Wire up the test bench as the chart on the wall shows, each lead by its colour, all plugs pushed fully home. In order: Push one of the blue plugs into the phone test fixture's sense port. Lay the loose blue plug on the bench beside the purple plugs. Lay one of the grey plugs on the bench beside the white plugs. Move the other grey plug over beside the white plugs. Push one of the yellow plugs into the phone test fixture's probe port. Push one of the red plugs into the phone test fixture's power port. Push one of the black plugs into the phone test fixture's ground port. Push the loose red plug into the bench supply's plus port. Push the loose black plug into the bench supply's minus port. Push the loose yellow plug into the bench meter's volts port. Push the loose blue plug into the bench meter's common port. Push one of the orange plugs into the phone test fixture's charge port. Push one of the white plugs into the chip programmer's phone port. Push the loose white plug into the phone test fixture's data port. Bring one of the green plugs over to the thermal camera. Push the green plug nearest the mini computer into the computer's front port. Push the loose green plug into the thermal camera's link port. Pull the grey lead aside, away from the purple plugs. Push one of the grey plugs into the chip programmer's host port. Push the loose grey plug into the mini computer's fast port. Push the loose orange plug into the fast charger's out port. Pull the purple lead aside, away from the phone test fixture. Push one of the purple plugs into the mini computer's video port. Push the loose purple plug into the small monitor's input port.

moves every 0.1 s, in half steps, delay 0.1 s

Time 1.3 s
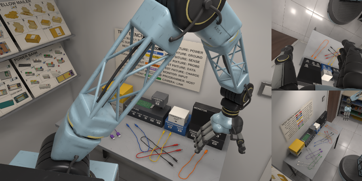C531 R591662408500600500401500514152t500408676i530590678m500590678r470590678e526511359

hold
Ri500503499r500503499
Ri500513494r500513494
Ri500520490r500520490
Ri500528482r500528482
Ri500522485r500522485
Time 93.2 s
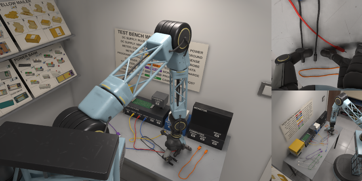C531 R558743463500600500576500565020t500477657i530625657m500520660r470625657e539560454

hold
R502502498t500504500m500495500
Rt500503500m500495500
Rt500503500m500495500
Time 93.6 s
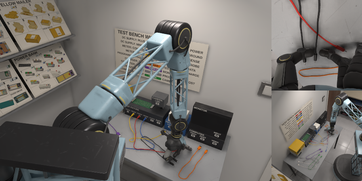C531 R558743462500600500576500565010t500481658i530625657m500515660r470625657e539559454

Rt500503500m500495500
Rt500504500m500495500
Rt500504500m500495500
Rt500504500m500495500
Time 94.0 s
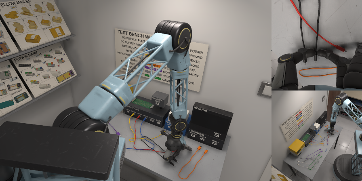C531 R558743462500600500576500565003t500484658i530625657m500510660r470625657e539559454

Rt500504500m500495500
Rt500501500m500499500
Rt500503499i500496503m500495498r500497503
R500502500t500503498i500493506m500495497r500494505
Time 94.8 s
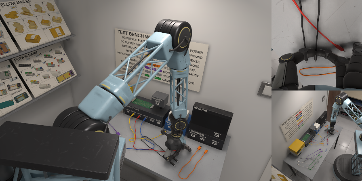C531 R559740462500600500576500565000t500485658i530614665m500508660r470617664e538557453

R500468500i500494504r500498502
R500468500
R500474500
R500480500
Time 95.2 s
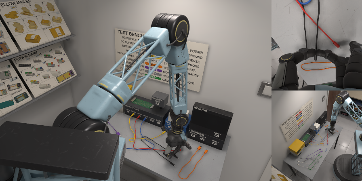C531 R559734462500600500576500565000t500485658i530609669m500508660r470613667e534552452

R500490500
hold
hold
hold
Ri500501499r500504497
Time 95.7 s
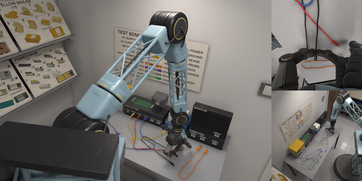C531 R559733462500600500576500565000t500485658i530609669m500508660r470613667e533550452

Ri500504498r500505496
Ri500505497r500505496
Ri500504497r500504497
Ri500502498
hold
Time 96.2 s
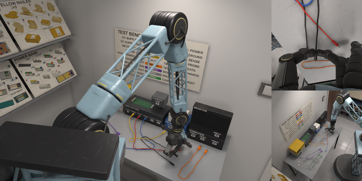C531 R559733462500600500576500565000t500485658i530614665m500508660r470618663e533550452

Ri500508494r500504496
Ri500510492r500504496
Ri500510492r500505495
Ri500507494r500506495
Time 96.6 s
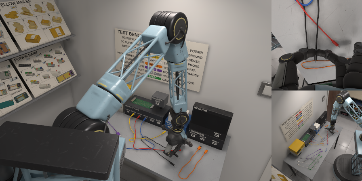C531 R559733462500600500576500565000t500485658i530624657m500508660r470622659e533551452

hold
hold
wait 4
R474484515500490500500
R445470531500476500500
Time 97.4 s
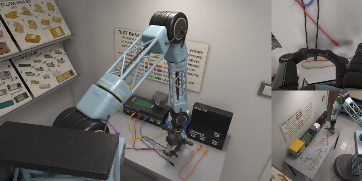C531 R558733462500600500576500566000t500485658i530626655m500508660r470626656e532550453

R413458546498460500500e415460536
R395458551496448500500
R386464555496440498500
R389472549496436498500
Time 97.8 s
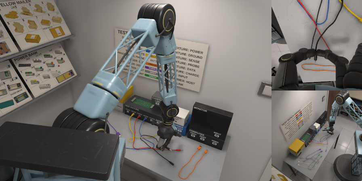C531 R537724473501600499547501588000t500485658i530626655m500508660r470626656e514541460

R393478545498434498500
R395482545498434498500
R397484551498434498500
R400488559498436498500
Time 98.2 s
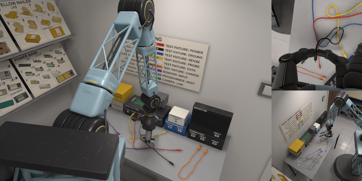C531 R516720482503600499502501600000t500485658i530626655m500508660r470626656e495537465

R410494578498436498500
R419500596500436498500
R429504612500438498500
R435506616502440498500
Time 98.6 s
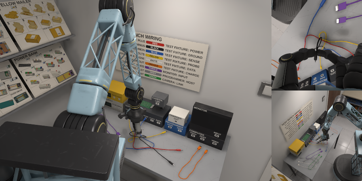C531 R499719500505600500457502590000t500485657i530626655m500508660r470626656e477539472

R439508620502442496500e437530530
R439508620502442496500e443534530
R437510620502442498500e455536529
R441512616504444498500e473540527
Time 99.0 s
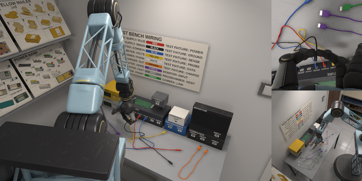C531 R486721525506600503424503565000t500486657i530626655m500507660r470626656e466546478

R455524601504452498500e487548530
R470538583504464498500
R489548556502480500500
R501552532502492500500
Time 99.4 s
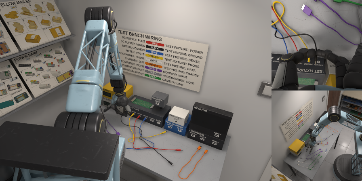C531 R479727542507600506410503543000t500486657i530626655m500507660r470626656e464557484

R508546516
R506536510
R504520506
hold
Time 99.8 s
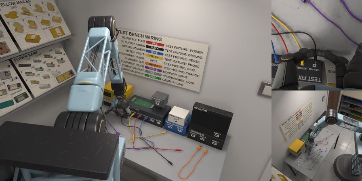C531 R480736545506600506409503542000t500486657i530626655m500507660r470626656e465564488

hold
hold
hold
R508502510496500496500i500501499r500502498
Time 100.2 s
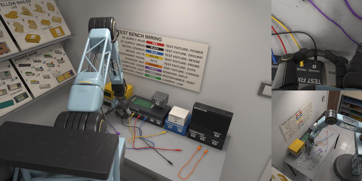C531 R480736545506600506409503542000t500486657i530626655m500507660r470626656e466564488

R514502518490500492500
R515504526488500488500
R515504524488500488500r500502498
R510504516
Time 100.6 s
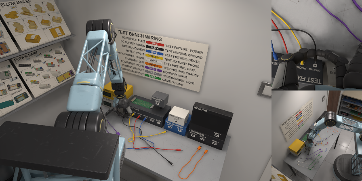C531 R483737550513599499410512541000t500486657i530627655m500507660r470627654e459570490

R506504510
R504504506500500498500
R502502504
R502502506
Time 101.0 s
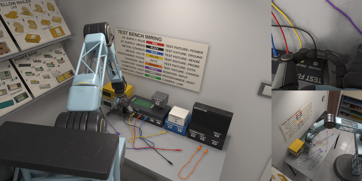C531 R484738551515599498410514541000t500486657i530627654m500507660r470629653e458572491

R506500506
R506500506
R504498508
R502494508504500502500
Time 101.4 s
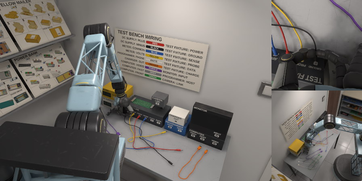C531 R484738552515599498410514541000t500486657i530627654m500507660r470629653e459573491

R500490508506500504500
R498488508508500506500
R496488508510498506500t500502499
R498490508512498504500
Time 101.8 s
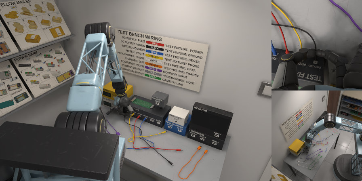C531 R484737552512599501410510542000t500486658i530627654m500507660r470629653e462570490

R500490506514498504500
R500494506514500502500
R502498502514500500500
R500498504510498498500
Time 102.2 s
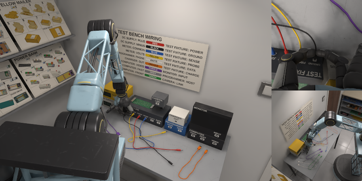C531 R484736553510599512409504542000t500485658i530627654m500507660r470629653e464566489

R500498504506498498500
hold
hold
hold
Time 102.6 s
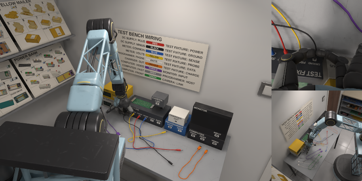C531 R483736553511598514409504541000t500485658i530627654m500507660r470629653e463566488

R504496506i500499501r500499501
R504496510
R506496514
R508496516
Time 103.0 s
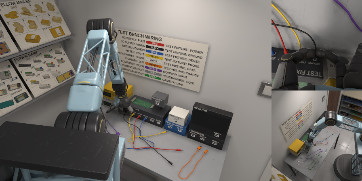C531 R484736554511599514409504541000t500485658i530626655m500507660r470628654e463566489

R510496518
R510494518
R506494514
hold
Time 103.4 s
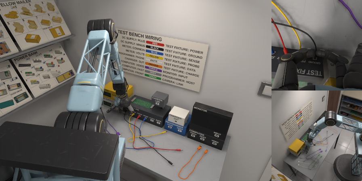C531 R484735555510599514409504541000t500485658i530626655m500507660r470628654e464567489

hold
R502496506
R500500500
R500500498
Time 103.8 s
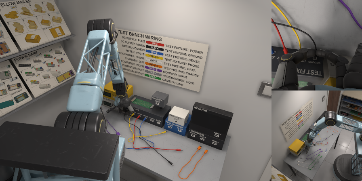C531 R484736555511598514409504541000t500485658i530626655m500507660r470628654e464566489

hold
hold
hold
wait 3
Rt500499500i500498501m500507501r500497503
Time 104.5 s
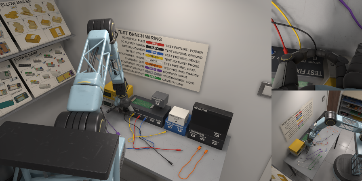C531 R484736555511598514409504541000t500485658i530626655m500507660r470628654e464566489

Rt500496500m500512500
R498500498t500491500i500499501m500518500
Rm500511500
Rm500505500
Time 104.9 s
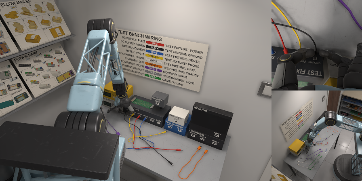C531 R484736554511598514409504541020t500479658i530625656m500522660r470625657e464566489

hold
Rt500499500m500499500
hold
R500500498
R498498496
R498496496
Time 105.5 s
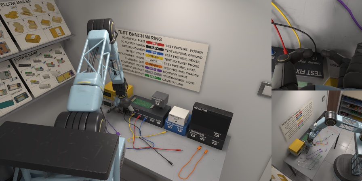C531 R484736554511598514409504541023t500476658i530625657m500522660r470625657e464566488

R498490496
R496474492
R490450484
R503434464500508502500
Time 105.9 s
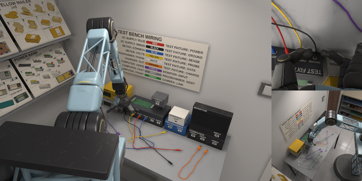C531 R483732553511598514409504541023t500476658i530625657m500522660r470625657e463561486

R530430439498518504500
R562448420496528504500e529436463
R584476412496536506500e545458471
R594496408496540506500e565476480
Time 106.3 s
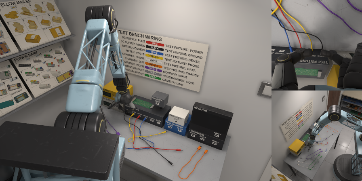C531 R493720538510599512418502557023t500476658i530625657m500522660r470625657e468548479

R600502409496542506500e577480478
R601500407496542508500e581482476
R599500407496542508500e585484472
R598498409498540506500
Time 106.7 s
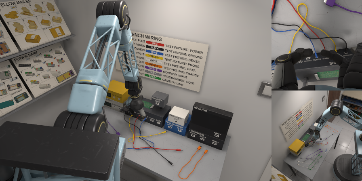C531 R511720521508599507435500576023t500476658i530625657m500522660r470625657e485544474

R600502409498540506500
R599502407498540508500
R598500409500542508500
R599498407500542508500
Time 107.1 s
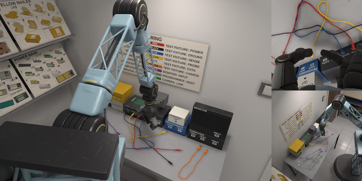C531 R533720500505600504463498593023t500476658i530625657m500522660r470625657e505542465

R599498407502540506500
R599500407502540506500
R598502409502540506500
R590510426502536506500
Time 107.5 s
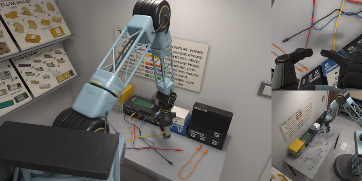C531 R551720484502600505488496599023t500476658i530625657m500522660r470625657e524541452

R571526454502526504500
R548536485500514502500
R526534507500506500500
R512522510500502500500
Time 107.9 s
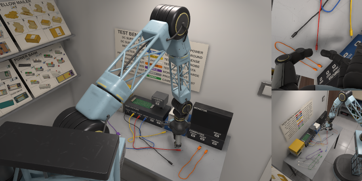C531 R564725476500600505504495600022t500476658i530625657m500522660r470625657e535547448

R504510506
hold
hold
hold
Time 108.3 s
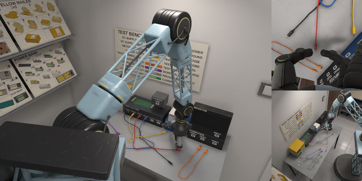C531 R565727478500600505505495600022t500476658i530625657m500522660r470625657e536548449

hold
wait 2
R496524500
R494550502
R492568502
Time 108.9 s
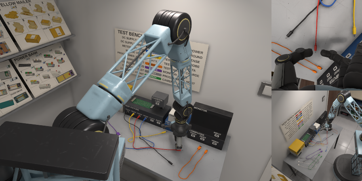C531 R564734478500600505505495600022t500476658i530625657m500522660r470625657e537552450

R494566502
R494550500
R498530500
R500514502
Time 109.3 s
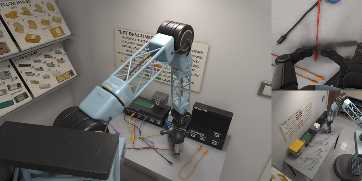C531 R564742478500600505505495600022t500476658i530625657m500522660r470625657e541561453

R500510500
hold
hold
R500506502t500499502
hold
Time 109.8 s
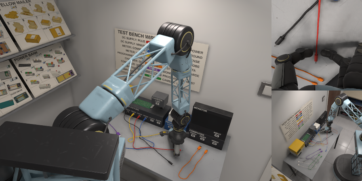C531 R564743478500600505505495600022t500477656i530625657m500522660r470625657e541562453

Rt500499503
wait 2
R500504502t500502502m500497501
R502502504t500503501m500496500
R502502504t500504501m500495500
Rm500495500
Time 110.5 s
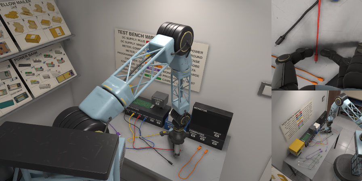C531 R564743478500600505505495600017t500479657i530625657m500519660r470625657e541562453

Rt500503501m500495500
Rt500503501m500495500
Rm500495500
Rt500503500m500495500
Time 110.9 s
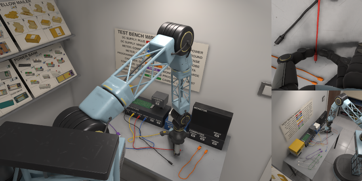C531 R564743478500600505505495600008t500482658i530625657m500513660r470625657e541562453

Rt500504500m500495500
Rm500495500
Rt500504501m500497500
Rt500499500m500499499
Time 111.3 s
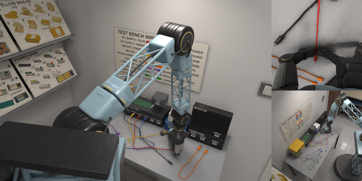C531 R564743478500600505505495600000t500485658i530625657m500508661r470625657e541562453

Rt500501499i500498502m500495497r500498501
R500502500t500502499i500495505m500494497r500495504
R500494500i500493506m500494497r500494505
R500484500i500494505r500492506
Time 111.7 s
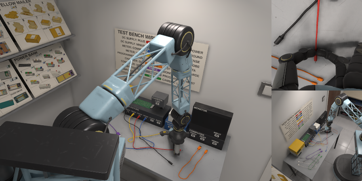C531 R564743478500600505505495600000t500485657i530621661m500507660r470621660e541561453

R500474500i500495504r500492506
R498468500t500503499i500495504r500492506e480474501
R500466500t500504498i500494504m500495497r500492505e478472501
R498468500t500503499i500494504m500496498r500492505e482474498
